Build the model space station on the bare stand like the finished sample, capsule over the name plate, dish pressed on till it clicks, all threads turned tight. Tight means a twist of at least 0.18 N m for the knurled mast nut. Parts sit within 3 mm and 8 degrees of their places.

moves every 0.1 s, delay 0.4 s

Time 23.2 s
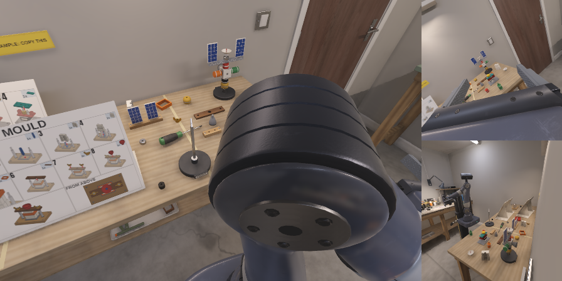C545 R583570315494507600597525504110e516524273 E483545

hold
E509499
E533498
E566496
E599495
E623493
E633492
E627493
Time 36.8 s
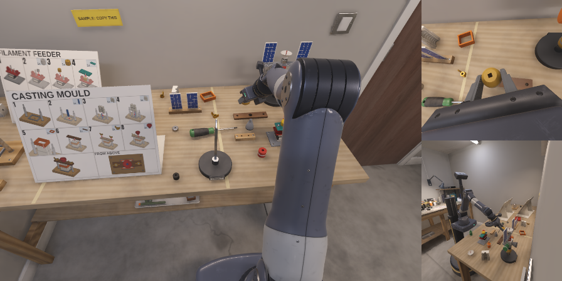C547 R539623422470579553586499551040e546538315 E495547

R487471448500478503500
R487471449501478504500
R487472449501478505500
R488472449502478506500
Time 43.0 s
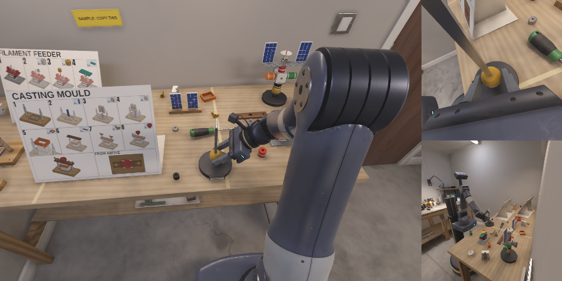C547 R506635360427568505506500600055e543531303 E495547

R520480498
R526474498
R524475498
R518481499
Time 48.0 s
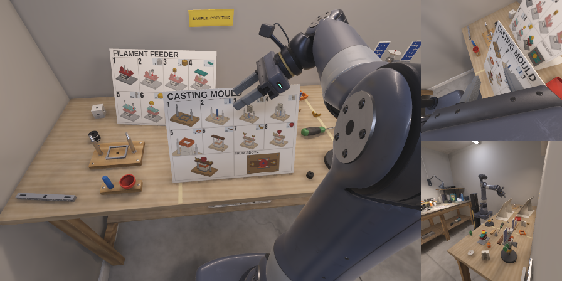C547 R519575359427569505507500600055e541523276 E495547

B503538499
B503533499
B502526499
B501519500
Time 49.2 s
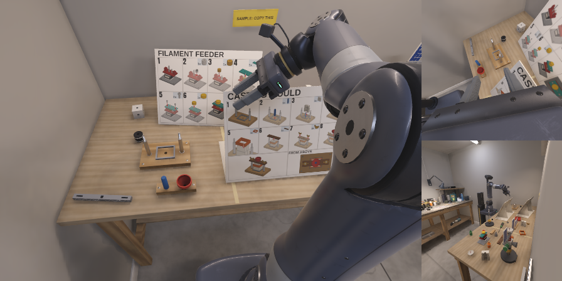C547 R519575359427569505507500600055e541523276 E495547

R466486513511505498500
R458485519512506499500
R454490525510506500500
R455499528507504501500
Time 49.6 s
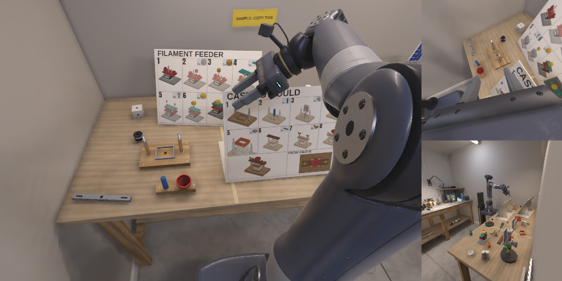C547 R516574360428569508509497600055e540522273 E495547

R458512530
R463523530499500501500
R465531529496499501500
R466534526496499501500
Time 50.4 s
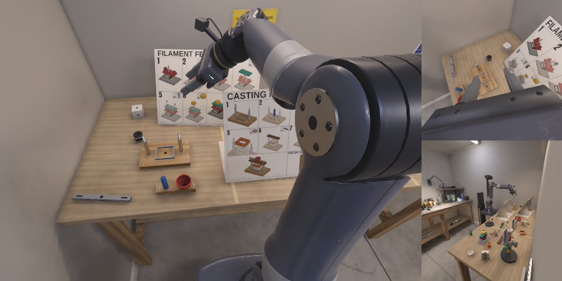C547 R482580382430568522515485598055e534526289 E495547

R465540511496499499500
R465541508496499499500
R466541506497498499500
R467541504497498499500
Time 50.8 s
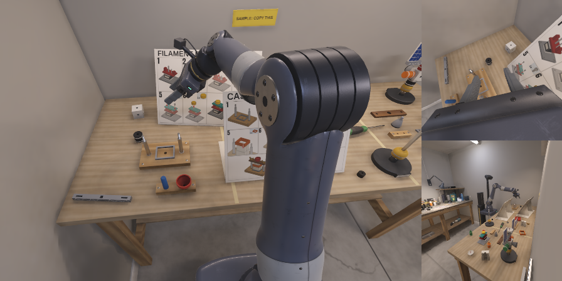C547 R467596390431571515513491599055e527533304 E495547

R469540501497499499500
R470539498498499499500
R477530497498499499500
R485521498
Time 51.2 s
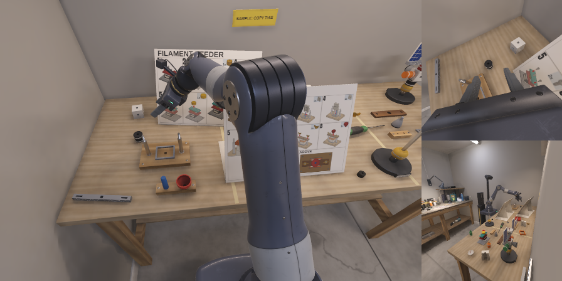C547 R451616394432573509510497599055e518542316 E495547

R491513498
R495508498500500500500
hold
R500500499
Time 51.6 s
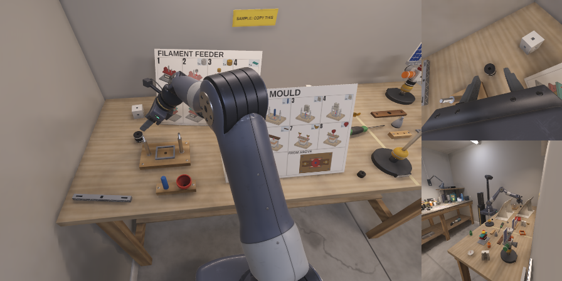C547 R440630394433574505508500600055e510550322 E495547

hold
hold
hold
hold
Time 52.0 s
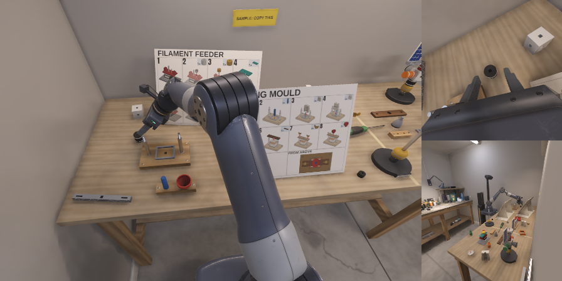C547 R438633394433574505508500600055e509551323 E495547

hold
R502498499
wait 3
R497507497500502500500
R492515496500504500500
R489519496500504500500
R489518498500503500500
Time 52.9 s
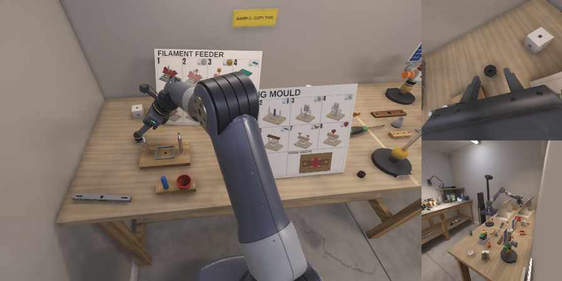C547 R438633394433574505508500600055e509551323 E495547

R490515499
R491510500
R496505499
R500501499
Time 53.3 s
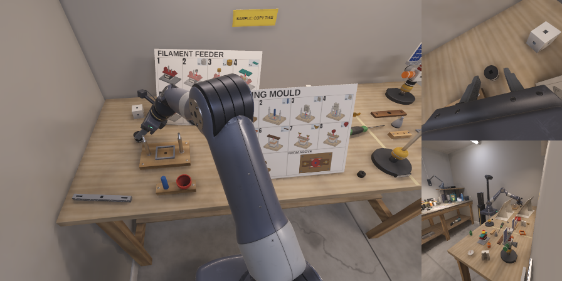C547 R435639393434575508513500599055e506553324 E495547

hold
R501498500500500500460
R501499499500500500460
R501499499500500500460
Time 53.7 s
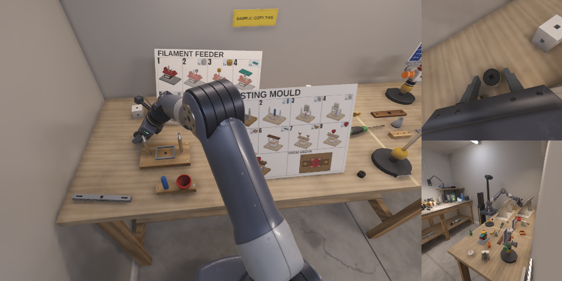C547 R431644393434575509514500599055e504555324 E495547

R501498499500500500460
hold
hold
hold
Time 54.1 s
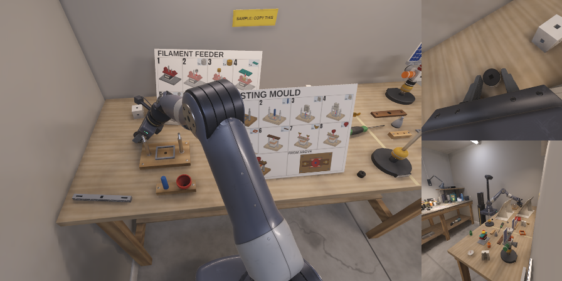C547 R431643393434575509514500599036e504555325 E495547

hold
R502486500
R505472503501501501500
R516458511503503502500
R527450519505505503500
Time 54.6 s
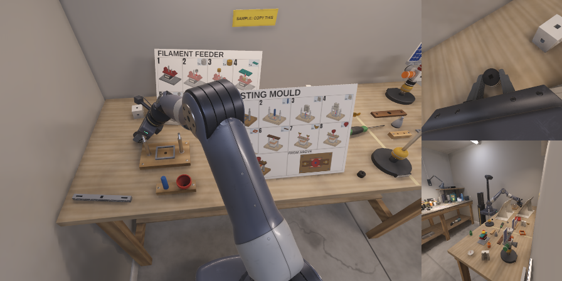C547 R431643393434575509514501599034e504555325 E495547

R536445523506507503500
R541444524507508503500
R544444522507508503500
R546443519507508503500
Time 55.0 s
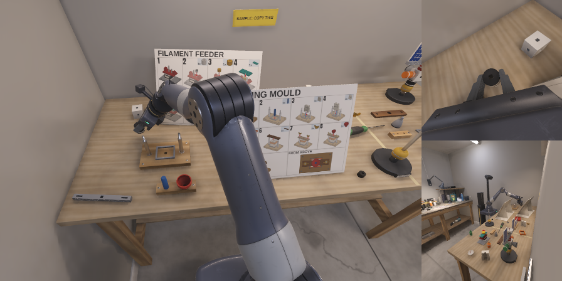C547 R439624399433572516519496598034e510549321 E495547

R547443515508508503500
R548444511508508502500
R549445508508508502500
R550445505508508502500
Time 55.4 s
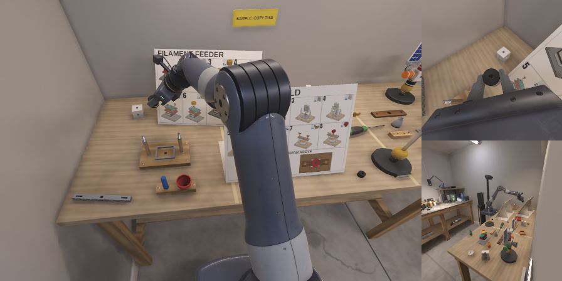C547 R458600408433567532531487594034e521539313 E495547

R552447501507508501500
R555451498506509501500
R561457495505511501500
R564465491504511500500
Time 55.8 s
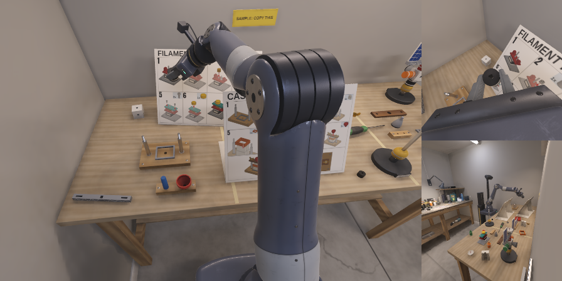C547 R477580411435561545541478588034e530531303 E495547

R567472488502512499500
R569477485500512499500
R570480481500513499500
R569483478499514499500
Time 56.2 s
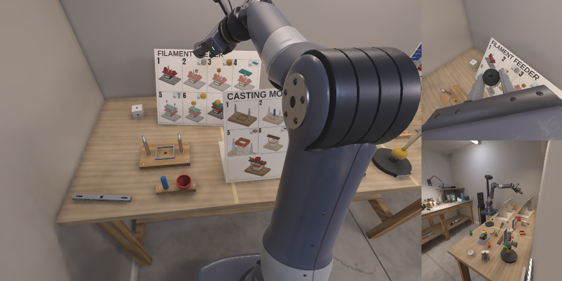C547 R502561409442556559554472579034e538526290 E495547

R569487478498514500500
R571493480497515500500
R574500486496515500500
R574507492496515500500
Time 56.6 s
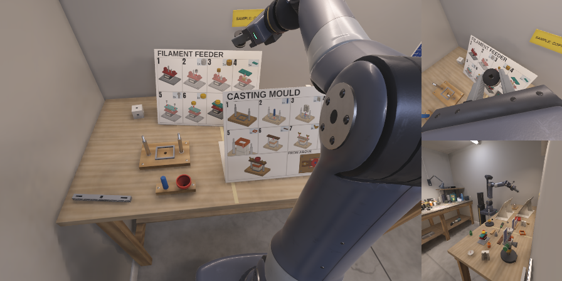C547 R531552401455556569568471567034e541523278 E495547

R574514497495514501500
R574517498494513502500
R574519496494513503500
R573520491495513503500
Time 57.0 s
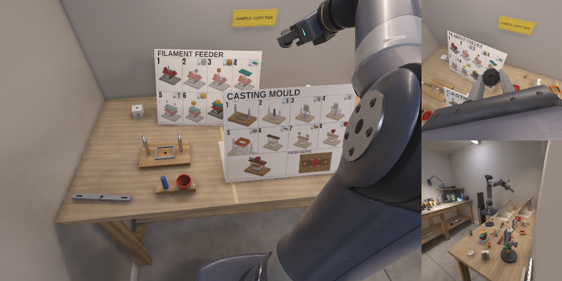C547 R562551395470560575581475553034e544523275 E495547

R572520486495513502500
R570520483495513502500
R569521479495513503500
R567521474496513504500
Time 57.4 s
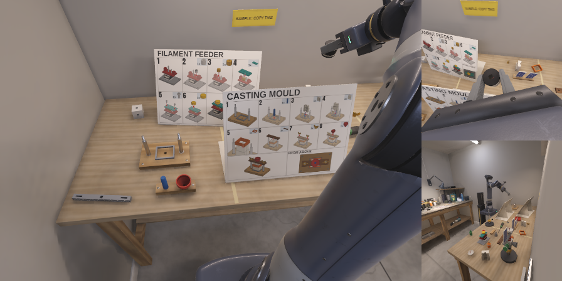C547 R597560391483565574592483536034e553525282 E495547

R565521470496513504500
R562521467496512503500
R560521463496512503500
R558520461497512504500
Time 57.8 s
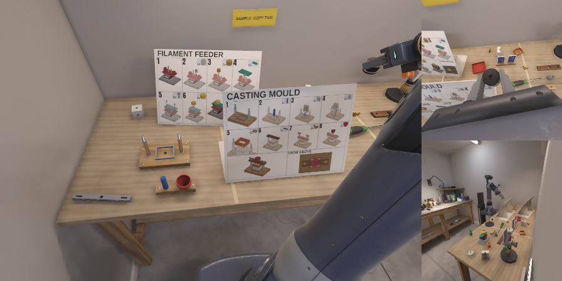C547 R623567383493569572597489521034e564528286 E495547

R553520459497511504500
R545518462497510503500
R533513469498508502500
R521510478499505502500
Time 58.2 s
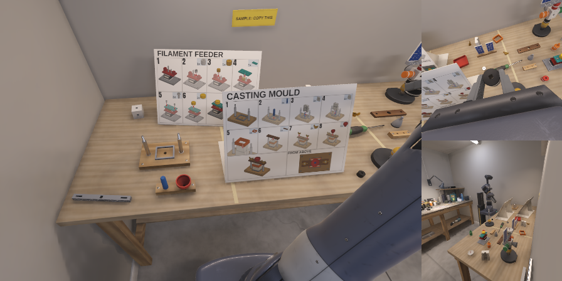C547 R649576367501572569600495504034e576533285 E495547

R512506486499503501500
R508503491499502501500
R503500496
R500500499
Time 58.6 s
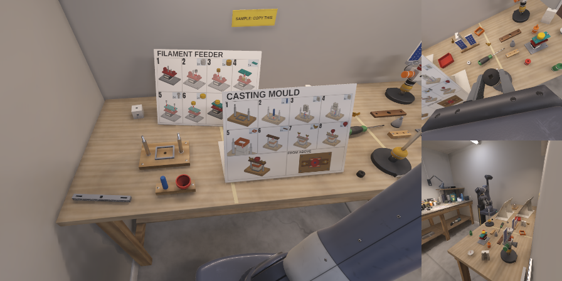C547 R665583353506575566600500492034e583536283 E495547

hold
hold
hold
hold
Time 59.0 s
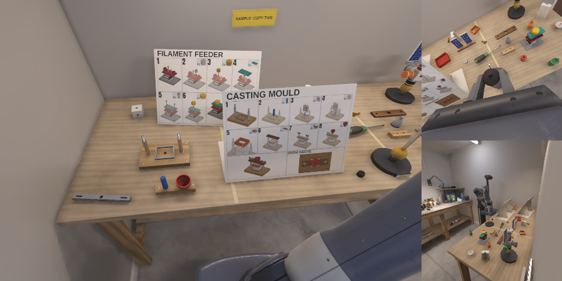C547 R666584351506575566600501490034e585537282 E495547

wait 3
R498500500
hold
hold
R498499500
hold
R499499501
R500500507
R499502515
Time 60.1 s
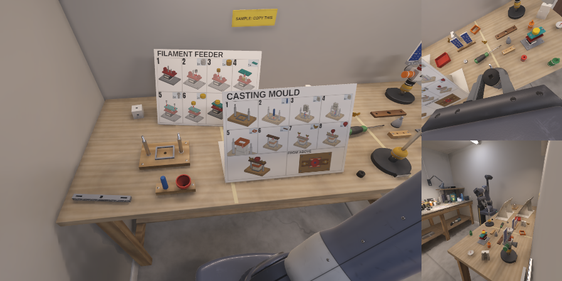C547 R666584351506575566600501490034e584537282 E495547

R499502521
R499502523
R499505519
R500507512
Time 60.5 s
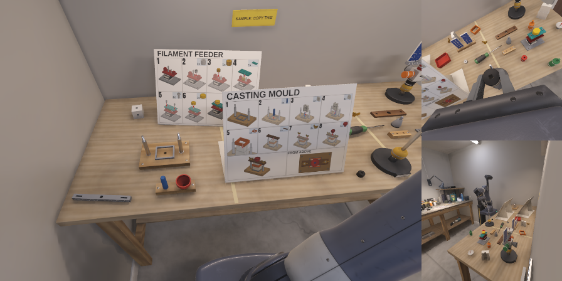C547 R666584355506575566600501491034e585538284 E495547

R500508505
R499508501
hold
R499501499
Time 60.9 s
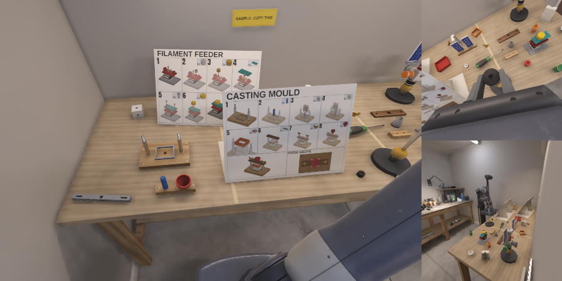C547 R666586362506575565600501490034e587540288 E495547

hold
hold
R499506500
R499513500
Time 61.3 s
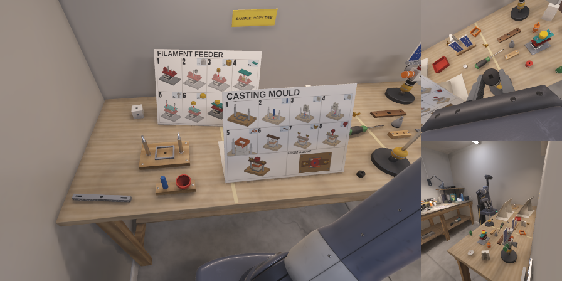C547 R666589363506575566600500490034e587540288 E495547

R499515500
R499512499
R499510499
R499508500
R499504500
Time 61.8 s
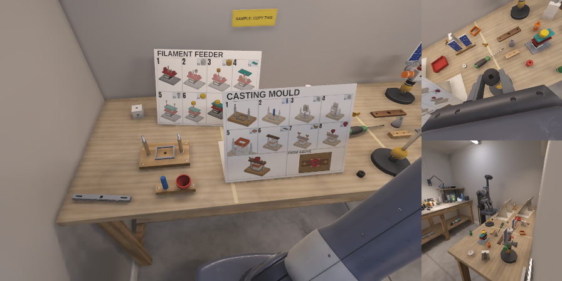C547 R666593363506575566600501490034e587540288 E495547

hold
hold
R499512499
R499525499
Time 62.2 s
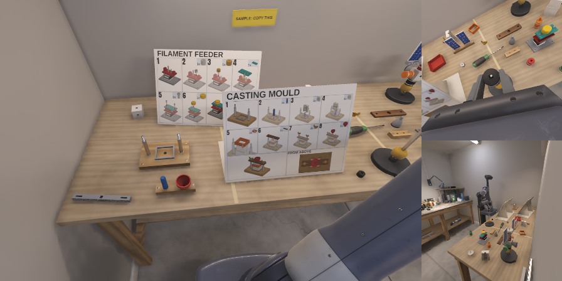C547 R666597363506575566600500490034e588541288 E495547

R499537499
R499540499
R499542499
R499540499
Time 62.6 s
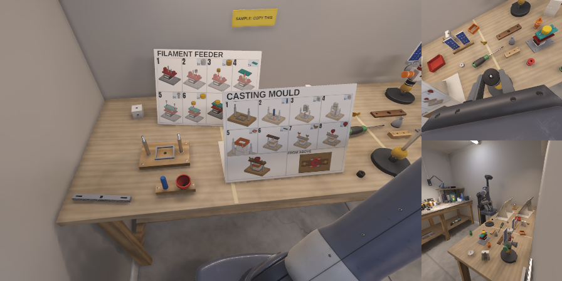C547 R666600363506574566600500490034e588541289 E495547

R499530499
R499520499
R499509499
hold
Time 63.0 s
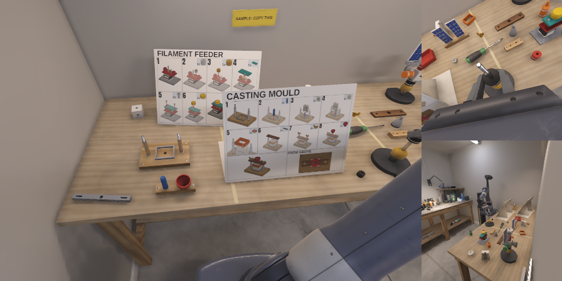C547 R666619363506575566600500491034e592545290 E495547

hold
hold
R499500499
R499501499
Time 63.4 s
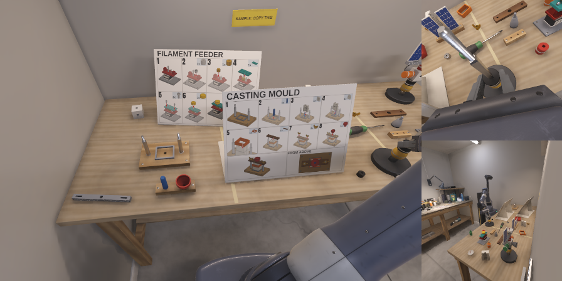C547 R666625363506575566600501491034e594546291 E495547

hold
hold
R499500499500501500518
hold
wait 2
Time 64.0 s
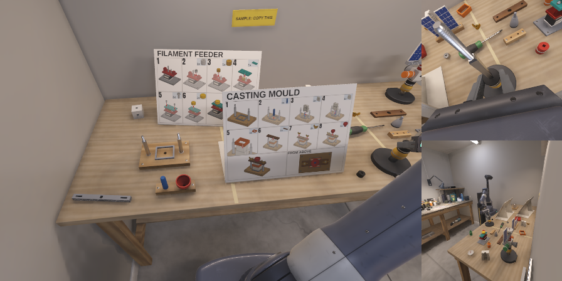C547 R666625363506575566600500491034e594547291 E495547

R499498499
R499491493
R498483485
R498475479
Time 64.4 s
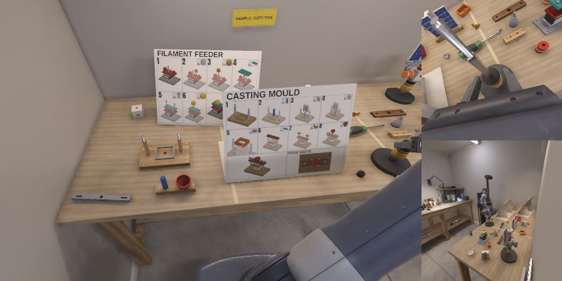C547 R666625363506575566599501490052e594546291 E495547

R498472476
R498477480
R497484487
R498492494
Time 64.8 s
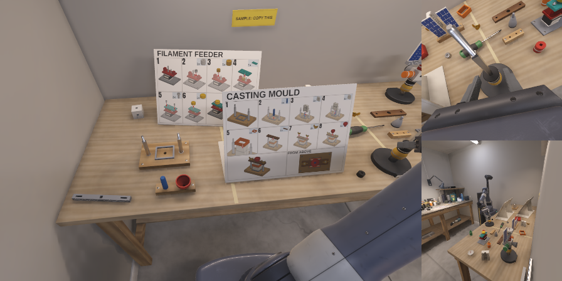C547 R666621359507575566599501490052e591543288 E495547

hold
hold
hold
R500487499501500497500
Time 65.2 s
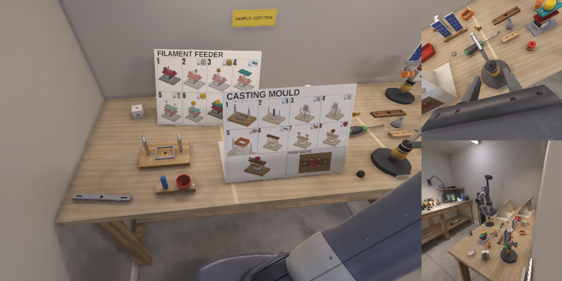C547 R665612352507575566599501490052e588539284 E495547

R500472499502500495500
R498456498503500492500
R497446497504500490500
R494440495504500489500
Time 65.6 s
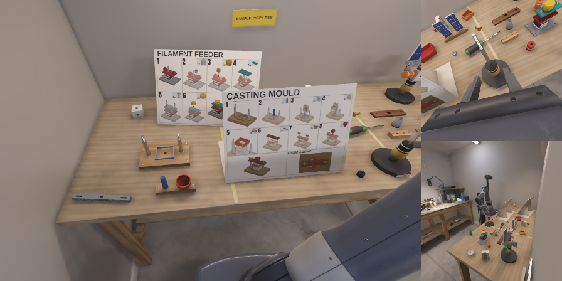C547 R665610351508574566599499490052e587539283 E495547

R492440495504500489500
R490441494504500490500
R488442495505500490500
R483441501506499489500
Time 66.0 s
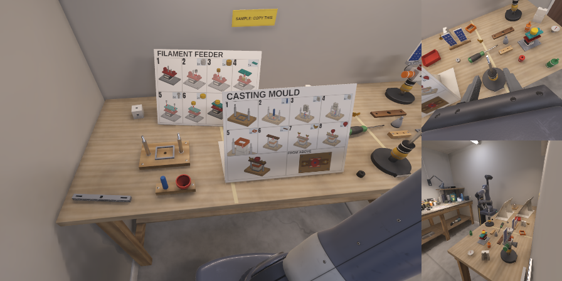C547 R664589350517569570598486489052e577532279 E495547

R479445510508498489500
R475452524510495490500
R472460536511493491500
R471469544512492493500
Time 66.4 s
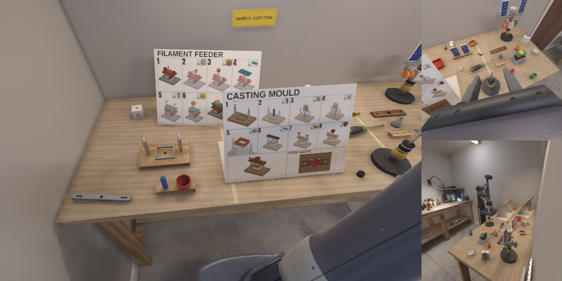C547 R659564349528560575595471488052e565527274 E495547

R470475548513491495500
R469481550514491496500
R468484550513491497503
R466486549513492498500
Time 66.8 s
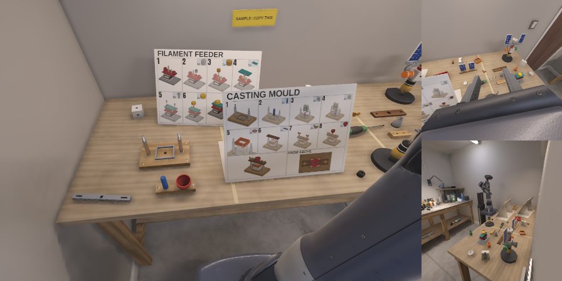C547 R646544366526542587591460492052e558525274 E495547

R465486548513493499500
R462487546512494500500
R460488544512495501500
R458491542512495502500
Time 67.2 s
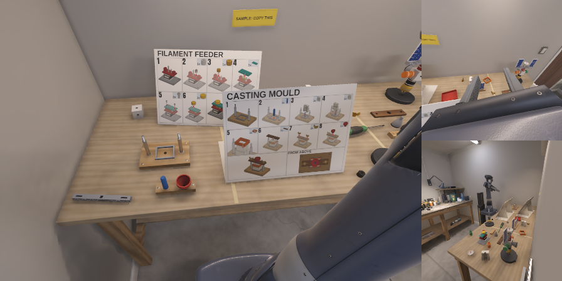C547 R634538385518525595590457495055e557525278 E495547

R457492540510496503500
R455495538509497504500
R453497537508497505500
R453501534506498506500
